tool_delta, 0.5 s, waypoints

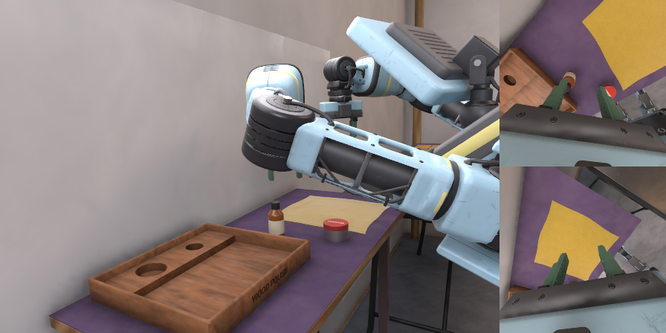R 259 145 1087, 1 100 -1, 100 -1 10, 56. L 73 180 867, 1 100 -1, 99 -1 10, 56. Base. Camera 327, -1 18 98, 100 6 0

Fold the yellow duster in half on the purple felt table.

R579443570499500568473 L613502535498500568473 B500500500
